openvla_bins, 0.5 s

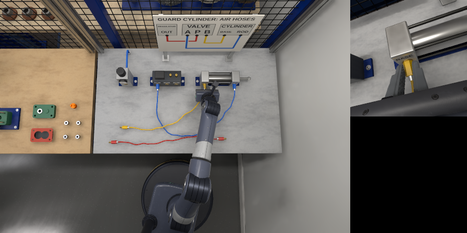R 156 -155 1088, 0 -55 83, 100 2 1, 16. Base. Camera 1125, 0 -13 -99

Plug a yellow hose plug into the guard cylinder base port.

128 129 128 128 128 128 75 128 128 128
